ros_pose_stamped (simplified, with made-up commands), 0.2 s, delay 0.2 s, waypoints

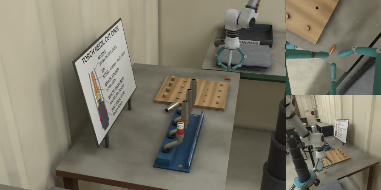R 18 -533 34, 0 0 -100, -47 -88 0, 27, tips 0 -20 167, 17 10 167, -17 10 167. Base. Camera 831 1052 869, -20 -86 -48, -97 24 -2
pose: {position: {x: 0.0183, y: -0.5333, z: 0.0339}, orientation: {x: -0.970, y: 0.243, z: 0.000, w: 0.001}}
gripper: {position: 0.0272}
thumb: {thumb_x: 0.0000, thumb_y: -0.0200, thumb_z: 0.1674}
index: {index_x: 0.0171, index_y: 0.0098, index_z: 0.1673}
middle: {middle_x: -0.0174, middle_y: 0.0103, middle_z: 0.1673}
base: {forward: 0.0000, left: 0.0000, turn_left: 0.000}

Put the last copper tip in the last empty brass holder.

pose: {position: {x: 0.0188, y: -0.5345, z: -0.0060}, orientation: {x: -0.969, y: 0.248, z: 0.001, w: -0.003}}
gripper: {position: 0.0273}
thumb: {thumb_x: 0.0000, thumb_y: -0.0202, thumb_z: 0.1673}
index: {index_x: 0.0170, index_y: 0.0097, index_z: 0.1672}
middle: {middle_x: -0.0174, middle_y: 0.0104, middle_z: 0.1672}
base: {forward: 0.0002, left: 0.0001, turn_left: 0.000}
